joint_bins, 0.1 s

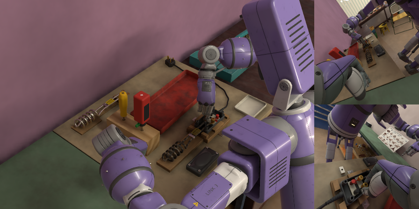R joints 112 34 -85 94 119 -82 -77, 434 -48 905, -1 0 -100, -70 71 1, 5, tips 14 33 124, 15 62 126, 7 44 65, -10 42 57. L joints 109 106 -73 119 127 -73 -59, 329 359 982, 0 0 -100, -36 93 0, 0, tips 21 -44 80, 17 -46 124, 6 -44 75, -10 -40 66. Torso joints 374. Base. Camera -335 856 1926, 58 -50 -64, -64 -77 2

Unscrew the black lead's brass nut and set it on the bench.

128 139 127 143 116 148 163 22 128 128 128 128 128 128 128 128 128 128 128 128 128 128 128 128 128 128 128 0 128 128 128 128 128 128 128 128 128 128 128 128 128 128 128 128
